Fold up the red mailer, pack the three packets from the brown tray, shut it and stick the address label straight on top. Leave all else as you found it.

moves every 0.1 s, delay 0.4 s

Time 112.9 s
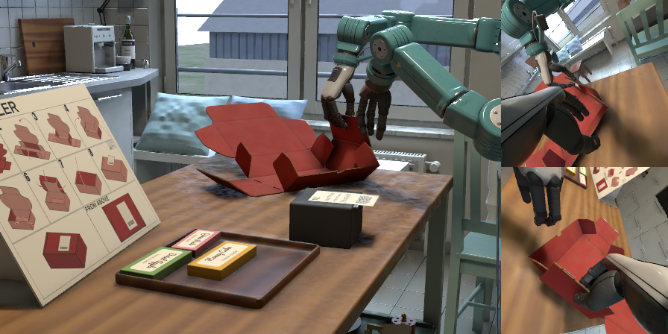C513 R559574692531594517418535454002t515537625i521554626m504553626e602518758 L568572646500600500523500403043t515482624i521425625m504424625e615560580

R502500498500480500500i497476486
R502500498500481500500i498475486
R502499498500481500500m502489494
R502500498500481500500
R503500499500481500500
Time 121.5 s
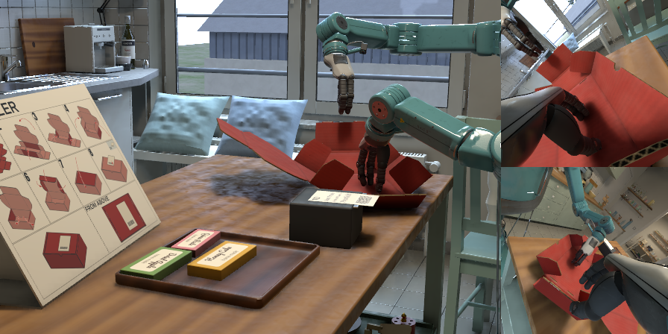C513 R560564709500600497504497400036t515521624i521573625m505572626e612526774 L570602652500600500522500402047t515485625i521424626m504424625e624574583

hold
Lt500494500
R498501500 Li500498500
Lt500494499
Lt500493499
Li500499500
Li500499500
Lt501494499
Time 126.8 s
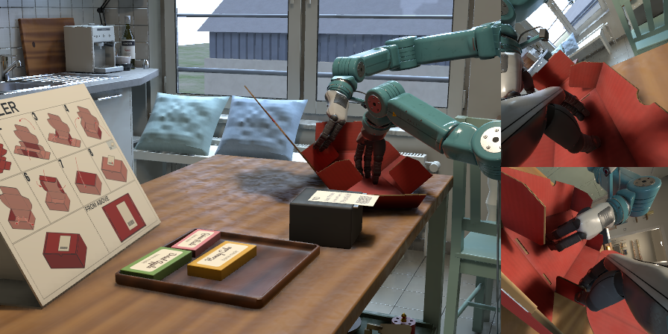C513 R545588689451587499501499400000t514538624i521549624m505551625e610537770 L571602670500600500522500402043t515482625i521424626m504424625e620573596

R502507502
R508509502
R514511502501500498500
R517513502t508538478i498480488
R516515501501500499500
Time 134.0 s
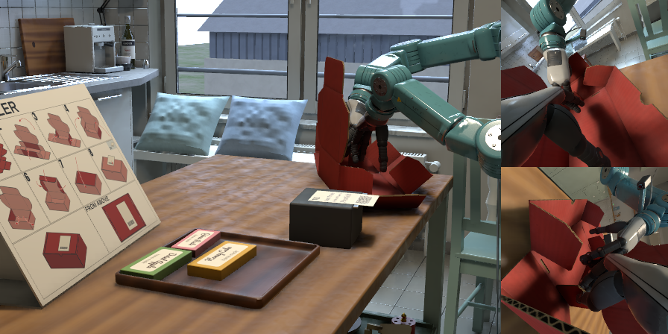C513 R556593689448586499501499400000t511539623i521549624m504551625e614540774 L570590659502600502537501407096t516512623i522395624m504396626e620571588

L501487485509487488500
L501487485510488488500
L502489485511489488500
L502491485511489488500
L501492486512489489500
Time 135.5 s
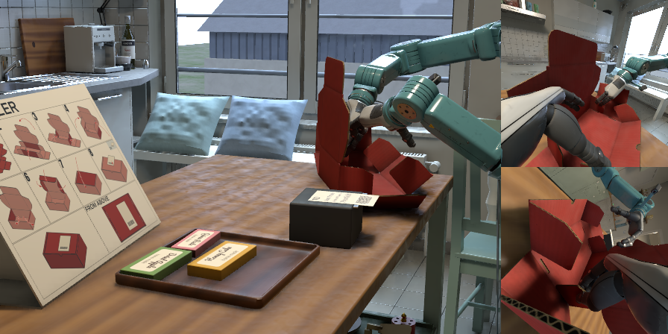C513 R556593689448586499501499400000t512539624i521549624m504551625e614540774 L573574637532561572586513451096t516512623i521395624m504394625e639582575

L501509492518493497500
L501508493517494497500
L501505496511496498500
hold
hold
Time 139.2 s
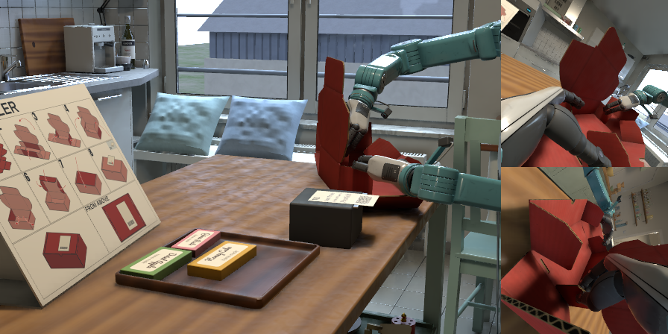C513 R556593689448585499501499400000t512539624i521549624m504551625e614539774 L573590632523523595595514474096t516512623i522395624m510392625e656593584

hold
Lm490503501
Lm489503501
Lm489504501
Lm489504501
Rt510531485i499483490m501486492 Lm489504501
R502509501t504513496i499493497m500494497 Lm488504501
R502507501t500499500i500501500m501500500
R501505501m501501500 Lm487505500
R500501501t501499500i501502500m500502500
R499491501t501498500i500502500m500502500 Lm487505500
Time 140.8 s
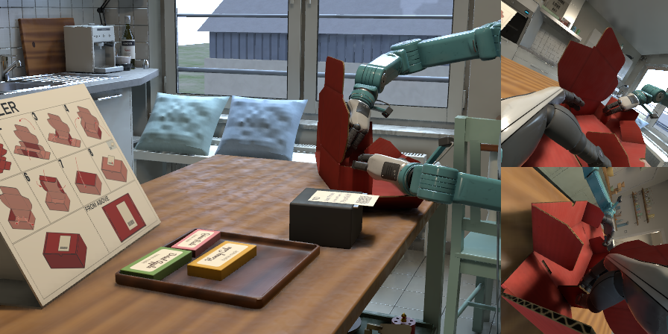C513 R557591690450587499501500400004t512535624i521553624m504555626e614538775 L573589632523524594595516473096t516512623i522395624m505394625e655593584

R503482500500502481500e491487491
R511483501500503482500 Lm488503500
R526485503500504484500
R539488505500504487500
R545497505500500493500
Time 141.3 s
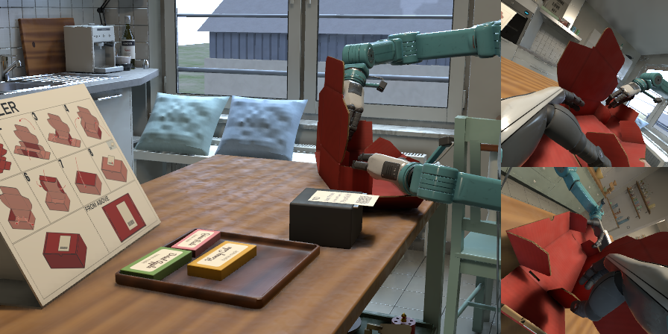C513 R557581690475597501498500400036t514522624i521572625m504573625e609531770 L573589632523524594595516473096t516512623i522395624m504394625e655593584

R541503505500497498500
R526505503500496500500 Lm489503501
Rt501500501
hold
Ri500501500
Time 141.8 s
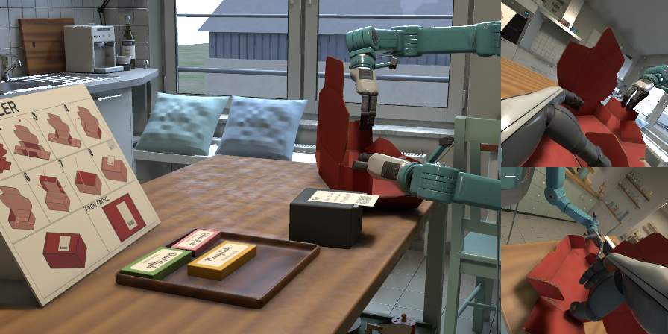C513 R576575692495600501495500400037t514521624i521572625m504573626e615529777 L573589632523524594595516473096t516512623i522395624m504394625e655593584

Lm489504500
hold
R498501499
R497501499 Lm490504499
hold
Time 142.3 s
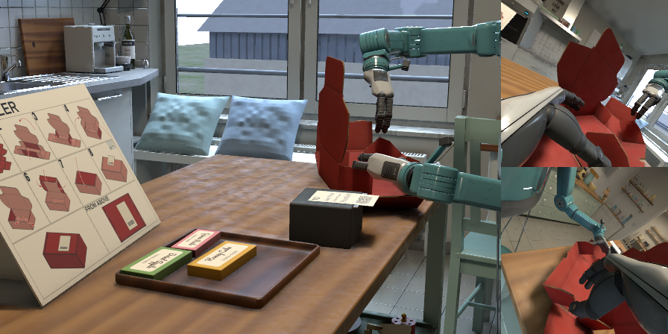C513 R581576692495600501497500400037t515521625i522573625m504573626e616529778 L573589632523524594595516473096t516512623i522395624m504393626e655593584

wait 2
R498509499t500506500i500497501m500495500e500500500
R498517499i500496501m500494500e500504499
R498520499t500506500i500495500m500494500e500506499
R498520498t500506500i500493500m500494500
R499520498500501500500t500506500i500493500m500494500 Lm490503501
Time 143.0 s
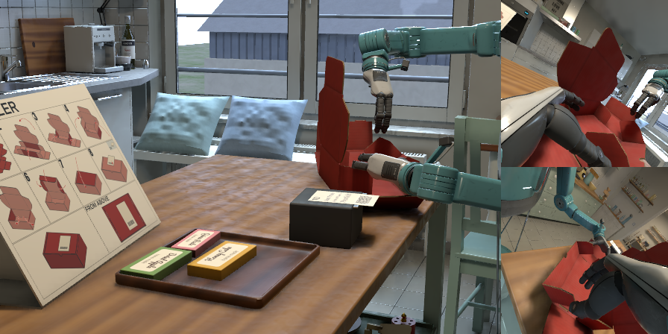C513 R580577692495600500497500400035t515522625i522572625m504572626e616529778 L573589632523524594595516473096t516512623i522395624m504394625e655593584

R498518499t500505500i500494500m500494500
R499512500t500506499i500493499m500494499
Rt500506499i500493499m500494499
Rt500505500i500494500m500495500
Rt500504500i500495500m500496500
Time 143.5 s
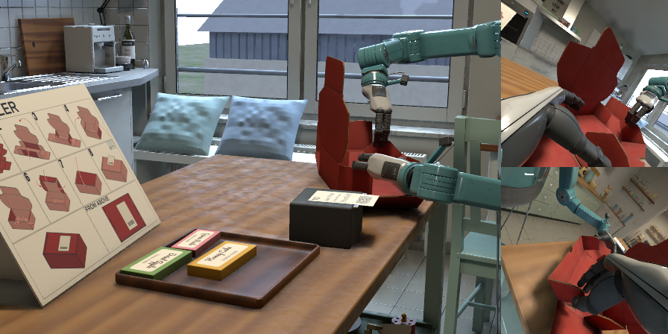C513 R580587691495600500497500400015t515532625i522563626m504562626e615533777 L573589632523524594595516473096t516512623i522395624m504393625e655593584

Rt500504500i500495500m500495500
R498501499t500502500m500497500
Rt501515494i499491496m500496497
R497501499t503530485i498483490m500491494
R491503498500498497500t506539476i497477486m501487492
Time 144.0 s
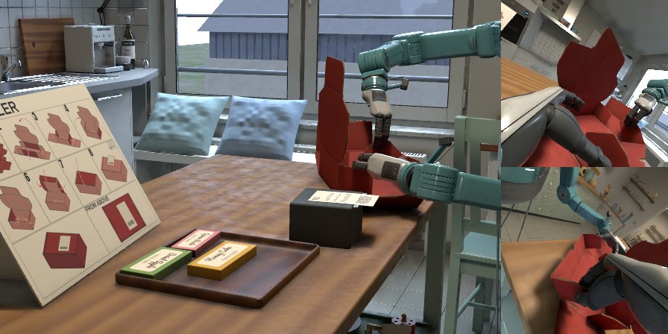C513 R580588692495600500496500400001t515538625i522554626m504555626e616534777 L573589632523524594595516473096t516512623i522395624m504393625e655593584

R484505497500497495500t506537478
R480507496500498494500t506536479i498476487 Lm491504500
R480509497500499494500m498486492
R481512498500499495500m497485492
R482515499500500495500
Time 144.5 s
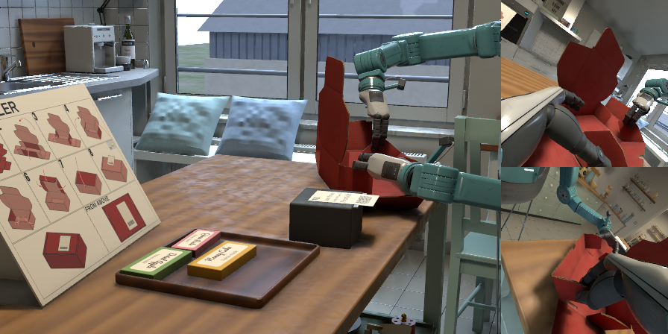C513 R577589691499600500499500400000t516541623i522552624m507554625e613535774 L573589632523524594595516473096t516512623i522395624m504393625e655593584

R483517499501500495500
R485517499501500495500 L500511500500499493500
R490513499 L500511502500494493500
L501511505500489493500
L501510507500486493500
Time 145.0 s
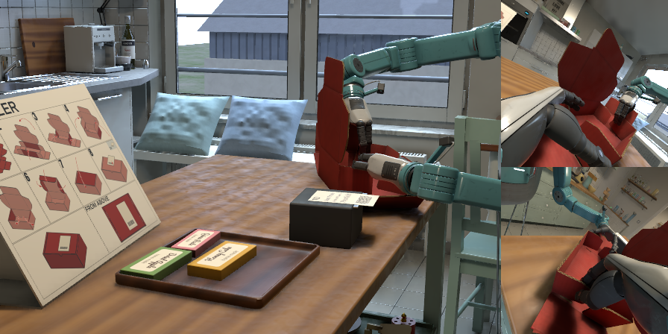C513 R569594690510600500500500400000t515541623i521552624m507554625e608538766 L573589632523524594595516473096t516512623i522395624m504394625e655593584

Rt507536478m498484490 L500510508501485493500
L499511508501485493500e525506509
L499511507501486494500e523504503
Ri498478488m501486492 L500510504501491494500e516502499
hold
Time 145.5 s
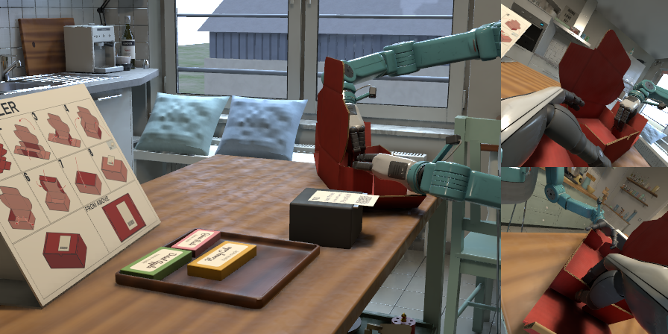C513 R567596690513599500500500400000t515541623i521551624m506554626e607540764 L573589635505523597598516491096t516512623i522395624m504393625e664596588

hold
Lt499499501
Rt506529485i498484492m503490494
R498504501t502511497i499494498m501497499
R498503501t500499500i499500500m499500500 Lt500497501m491505501
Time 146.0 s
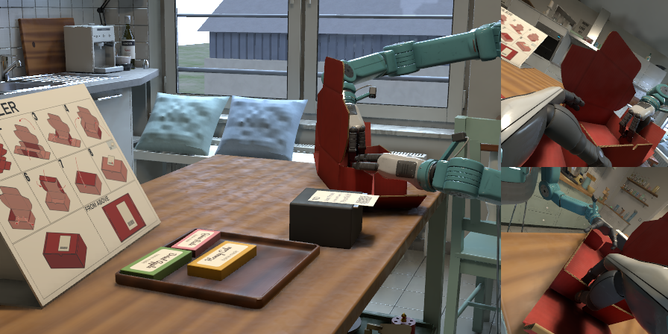C513 R567596690513599500500500400000t514540623i521550624m501553625e607540764 L573589637492523597599515504096t515514622i522395624m504393625e670597588

R498502501i499501500m499501500
Rt500499499i500502499m499502499 Lt500496501
R498501501t500499499i500502499m500503499
R499498500t500495500i500506500m500507500
R499490500t500488500i500515501m501511500e499492501 Lt498497501
R499481500t500485501i500518502m501514501e499488503 Lt499497501
R498472500498501502500t501483501i500519501m502516501e501487507 Lt498497501
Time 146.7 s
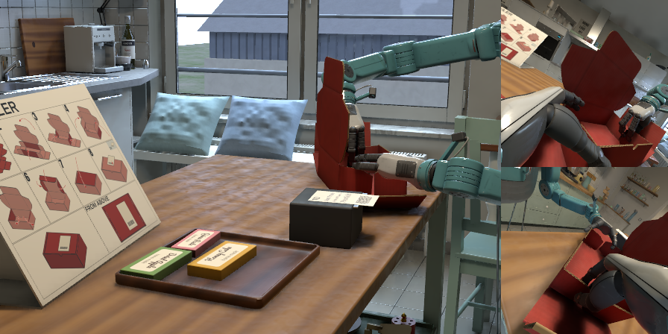C513 R566596690512599500500500400003t515537623i521553624m500556624e607540764 L573589637492524597599515504096t515513623i522395624m504394625e670597588

R497466500495501504500t501486500i500514500m502514500e505488511 Lt500497501m492504501
R494461504492502504500m502509500e508487515
R492459510489502503500t500496500
R489460518487501502500m501501500 Lm492504500
R487464527486500500500
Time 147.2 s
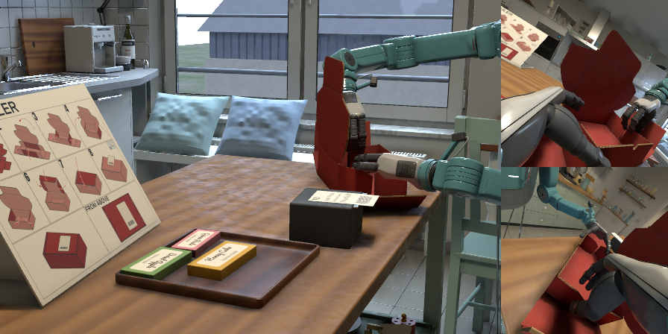C513 R566584690508600497499497400045t515517624i521577625m502577625e608534767 L573589637492524597599515504096t515513623i522395624m504394625e670597588

R487476537486501499500 Lt500496501
R488489545487501499500
R490498549488501500500
R491502550489500500500e515505514
R491503550489500500500e511503510
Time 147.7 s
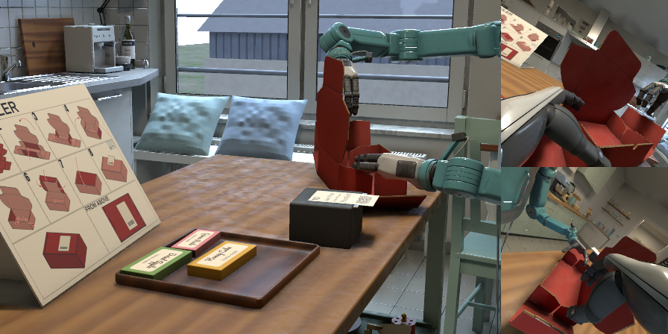C513 R561565701505597474497474403053t515513624i521580625m504581625e614532776 L573589637492524597599515504096t515512623i522395624m504394625e670597588

R491506546490500499500
R495523525492500500500
R497542502493500500500
R499552490493500500500
R499549490494500500500 Lm493503501
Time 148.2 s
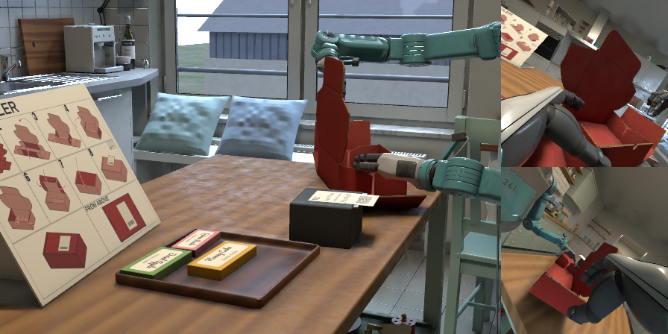C513 R557565726504589454497454411053t515513624i521580625m504581625e621536782 L573589637492524597599515504096t515512623i522395624m504394625e670597588

R499531494497500500500
R499512497499500500500 Lt500496501
hold
hold
hold
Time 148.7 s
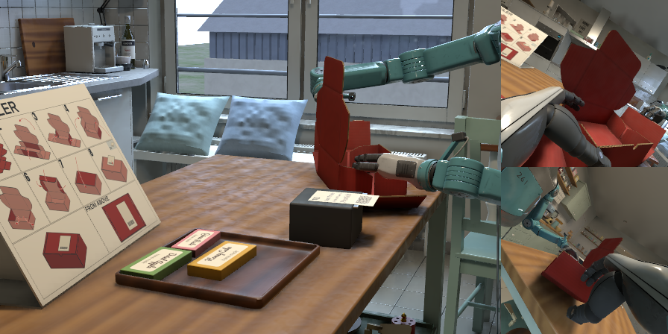C513 R557586725503583444497444417053t515513624i521580625m504580625e621548778 L573589637492524597599515504096t515512623i522395624m504393625e670597588

Lt499496500m492504500
hold
Lt499496500
Lt499497500
Lt499498500
Lt499499500
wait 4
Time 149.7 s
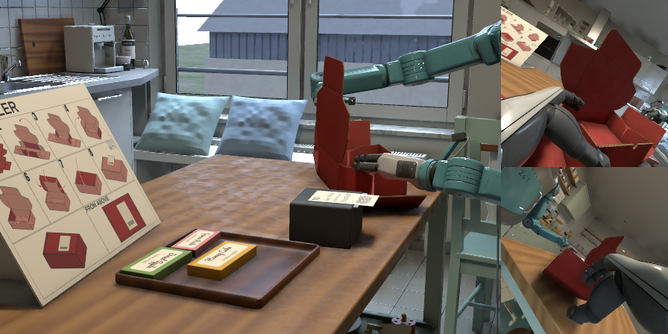C513 R557586724503583444497444417053t515513624i521580625m504581625e621548778 L573589637492524597599515505096t516509623i522395624m504394625e671597588

Lm492503501
hold
hold
hold
hold
hold
hold
hold
Lm492504500
hold
Lm492504500
hold
hold
hold
Lm492503501
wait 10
Lm492504500
hold
hold
Lm492504501
hold
hold
hold
hold
hold
hold
hold
Lm492503500
hold
hold
hold
Lm492503501
hold
hold
hold
hold
hold
hold
hold
hold
Lm492504500
hold
hold
hold
hold
hold
hold
hold
hold
Lm492503501
hold
hold
hold
hold
hold
hold
hold
hold
hold
Lm492504500
hold
hold
R500499490
R502497481
R502495477
R501492479
R501491479
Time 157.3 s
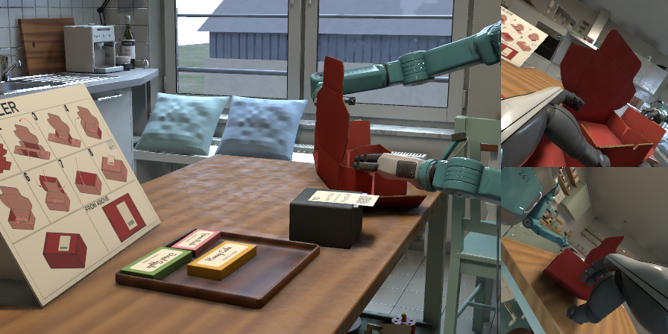C513 R557585723503583444497444417053t515513624i521580625m504580625e621548778 L573589637492524597599515505096t516510622i522395624m504394625e670597588

R501491478
R501494477m500501500 Lm492503501
R501496477
R501497477
R501498478i500501501
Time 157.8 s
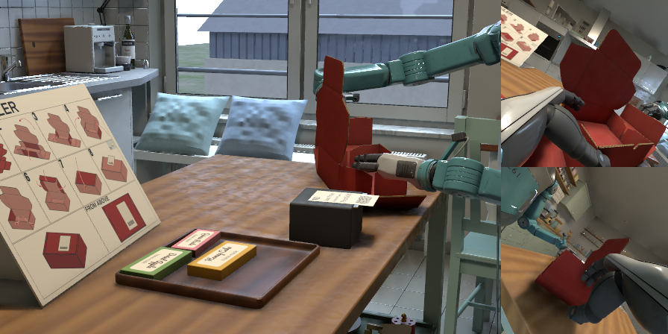C513 R559581712503583444497445417052t515513624i521580625m504580625e621548778 L573589637492524597599515505096t516510622i522395624m504394625e670597588

R501499485
hold
hold
hold
hold
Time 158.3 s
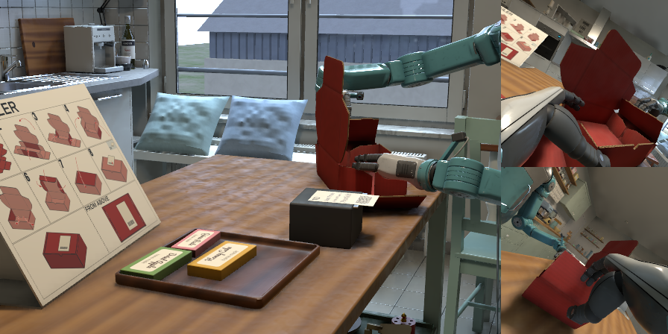C513 R559579701503583444497444417053t515513624i521581626m504581625e619549776 L573589637492524597599515505096t516510622i522395624m504393625e670597588

hold
hold
hold
Lm492504500
hold
hold
hold
hold
hold
hold
hold
hold
Lm492503501
hold
hold
hold
hold
hold
hold
hold
hold
hold
hold
Lm492504500
hold
Lm492504500
hold
hold
hold
Lm492503501
hold
hold
hold
hold
hold
hold
hold
hold
hold
hold
hold
Lm492505500
hold
hold
Lm492503501
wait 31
R499502491
R500504483
R501505480i500500499
R501505480
R501506480
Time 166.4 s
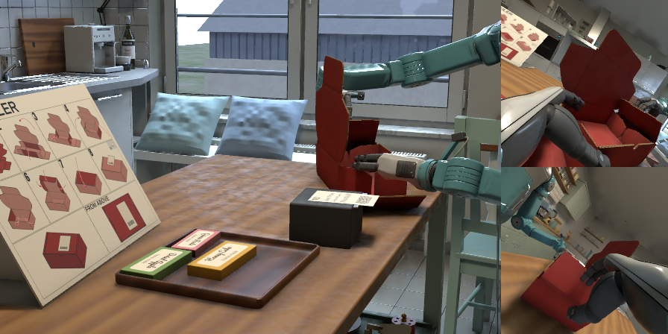C513 R559579701503583444497444417053t515513624i521581626m504581625e619549775 L573589637492524597599515504096t516510622i522395624m504394625e670597588

R501507482e496502494
R500505489e498500497
hold
R499502498
R499502498500500500500 Lt499498500
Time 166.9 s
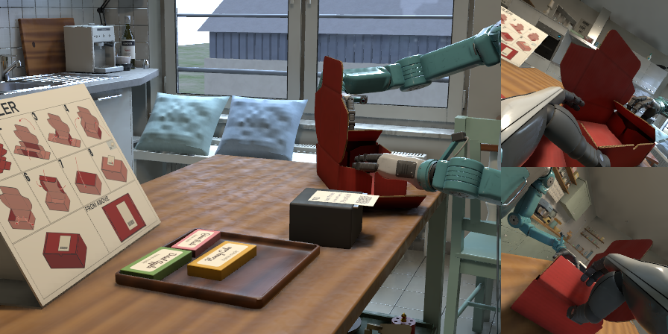C513 R560582690503583444497444417053t515513624i521581625m504580625e617551772 L573589637492524597599515504096t516510622i522395624m504394625e670597588

Rm500501501
Rt500502500
hold
hold
Rt500503500m501501500
hold
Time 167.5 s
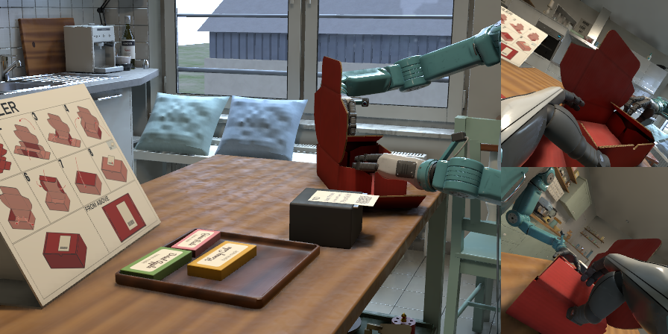C513 R560582689503583444497444417054t515512624i521581625m504581625e617551771 L573589637492524597599515504096t516509622i522395624m504394625e670597588

hold
hold
Rt500503500
hold
Rm499500500
Rt500504500m499499500
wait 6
Rm500498500
hold
hold
hold
Rt501505499
hold
Rt501504500
hold
Lm492504500
hold
Rt500502500
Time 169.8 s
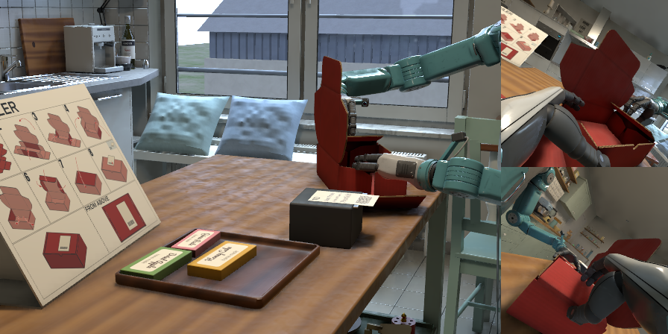C513 R560582689503583444497444417052t515514624i521581625m504581625e616551771 L573589637492524597599515504096t515509622i522395624m504394625e670597588

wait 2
Rm501499500
hold
Rt500501500
Rm500500499 Lm492503501
Rm499500500
Lm492503501
Rt500501500 Lt500498500
Rm500501500
hold
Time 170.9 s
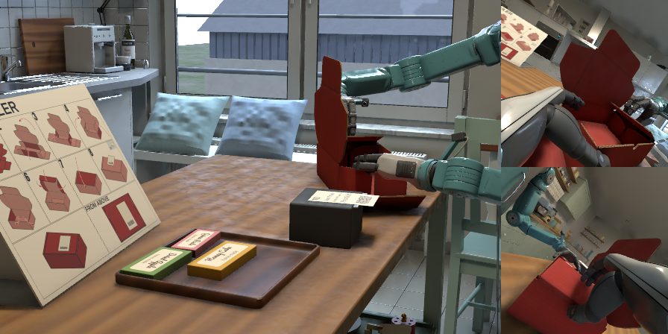C513 R560582689503583444497444417052t515514624i521581625m504580625e617551771 L573589637492524597599515504096t515509622i522395624m504393625e670597588

Rt500500501
hold
hold
Rt500501500
Rt500501499
hold
hold
Rm500500501
hold
hold
Lm493504500
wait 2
R499502499m501501500
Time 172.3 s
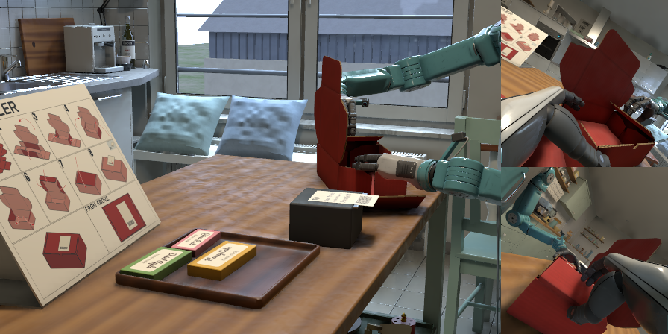C513 R560582689503583444497444417053t515513624i521581625m504581626e617551771 L573590637492524597599515504096t516509622i522395624m504394625e670597588

R499506497
R499511495 Lt499499501
R499513493
R498513493 Lm492503501
R498509495
Rm499500499
R499503497
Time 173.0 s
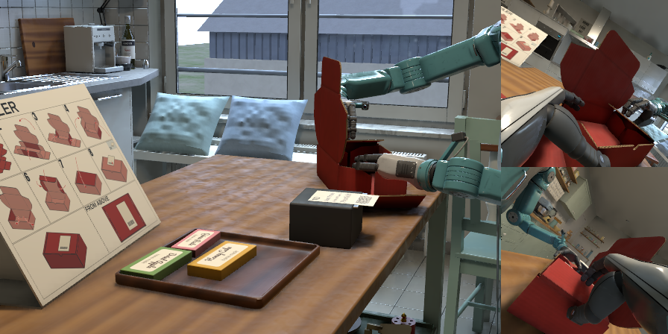C513 R560585687503583444497444417054t515512624i521581625m505581626e616553770 L573590637492524597599515504096t515511622i522395624m504394625e670597588

Rt501503501m499499500
Rt501504500
Rt501506500i500497500
Rt501509499i500495500
R498503497
R492504496502500500500i500498500m500498500
R487505495504499500500t500507500
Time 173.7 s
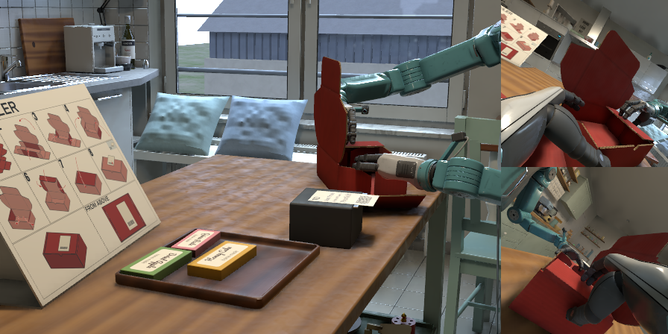C513 R560587687503583444497445417056t515510624i521581625m504582625e616554769 L573590637492524597599515504096t515510622i522395624m504393625e670597588

R489507496508498501500t500507500i500496500m500496500
R495508497511497502500 Lm494504500
R499509498513497505500t499505500
R501509498512497507500t499505500i500496500m500496500
R502509500510498510500t499505500i500496500e500489506
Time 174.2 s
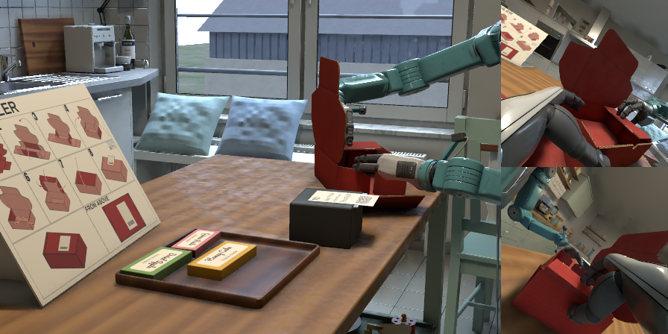C513 R557588686503585448498448415050t516514624i521578625m504581625e613552766 L573590637492524597599515504096t515510623i522395624m503394625e670597588

R502509501508499513500t500505500i500495500 Lm494502500
R502509502506500514500t500505499m500498499 Lm494501501
R502509502505501513500t500505499i500495499m500497499 Lm495501501
R502509502504501513500i500495499 Lt500498500
R502509503503501513500t501503500i500496500m500498500
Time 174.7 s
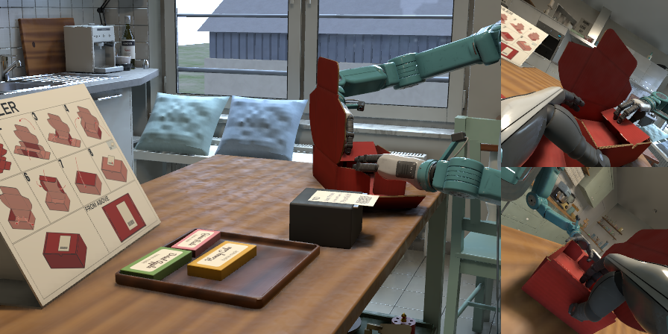C513 R557592686494594466508466406041t515519624i521574625m504576625e612547767 L573590637492524597599515504096t515510623i522395624m503395625e670597588

R502509504502501513500t501503500i500497500
R501508505500500513500t501504500i500496500m500498500
R501508505499499513500t500505499i500495499m500497500
R500508505498499512500t500505499i500493499m500497500
R500506504499500508500t500505499i500492499m500497500
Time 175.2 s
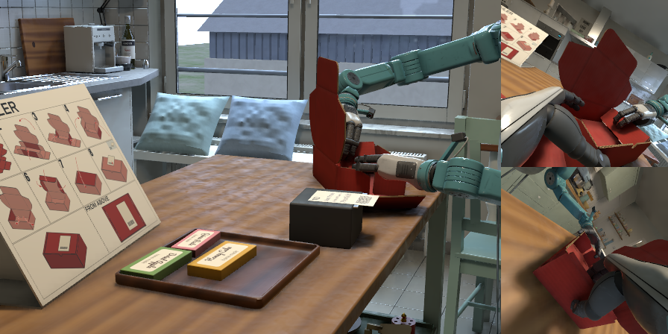C513 R558595687471592473513476404032t515525623i521571625m504573624e616547773 L573590637492524597599514504096t515509623i522395624m504393625e670597588

R499505503t500505499i500492499m500497500 Lm495504500
Rt500505499i500491498
R499501500500500500500i500491498m500497499 L499501500500500500500
Ri500491498 Lm494502501
Rt501504499
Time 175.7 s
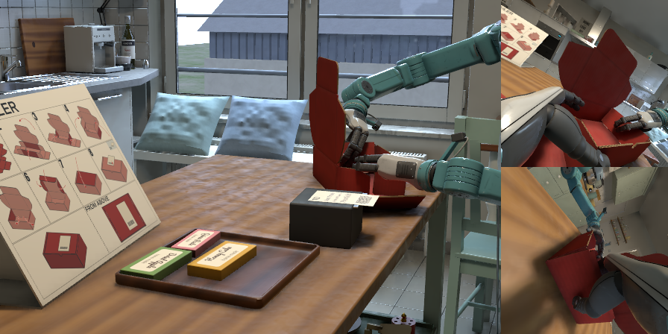C513 R558597689454584471518477404022t516532622i521569625m504569625e621549777 L573590637492524597599514505096t515509622i522395624m504393625e670597588

Rt501505499m500498500 Lm497501501
hold
Lm498501500
Rt500505499 Lt501498500m499501500
hold
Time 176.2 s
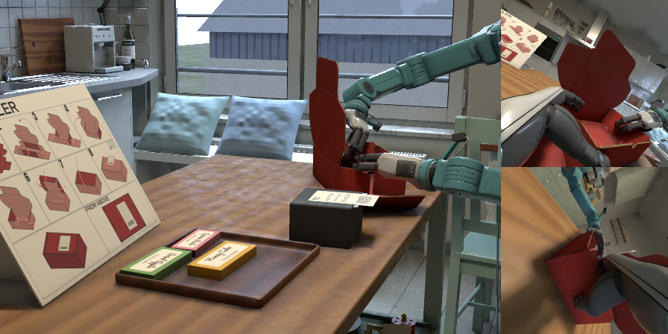C513 R558597688454584471518477404019t516533623i521567625m504566624e621549777 L572589637492525597599516504096t515509622i522395624m501395626e671597588

Lm500501500
R500504503500500503500 L499505500502500495500
R501508506499499507500 L500509500504500492500m499500500
R501508506499499507500 L500510500m498500500
R500507505i500491498 L499509501502500495500
R499508503m500497499 L499508501m495501501
R499512503t501501500
R499514503 Lm494502501
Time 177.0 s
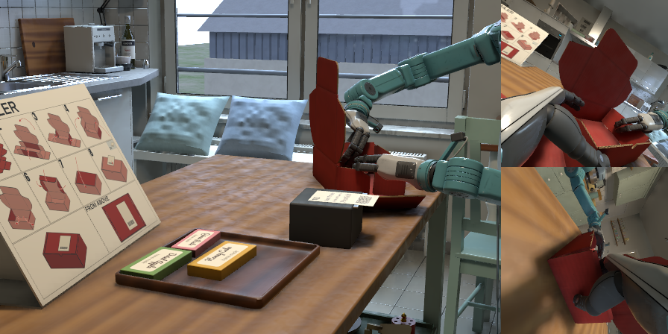C513 R558598689449580469520477405017t515535622i521568625m504567625e623551778 L573590637492522597599512505096t516508622i522395624m507393625e671597588

R499514503
R499514503 Lm493503500
R499516503t501502499 Lm493504500
R499516504m500499500 Lt499500500m492504500
Rt501504499i500492499m500498500 Lm492503501
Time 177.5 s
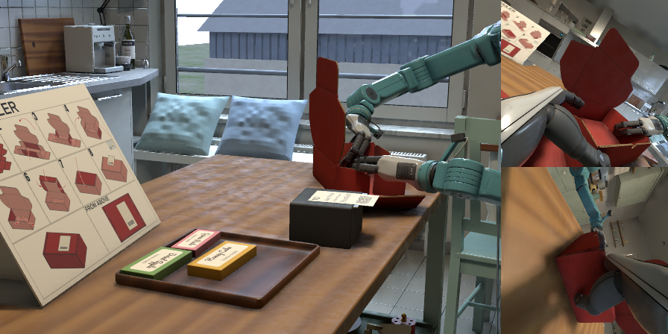C513 R558600689448579469521476405016t515536622i521566625m504566624e624552777 L573590637492523597599512505096t516508622i522395624m508392625e671597588

Lm491502501
hold
Lt499502501m490503501
Lt500503501
Lt500503501m490504501
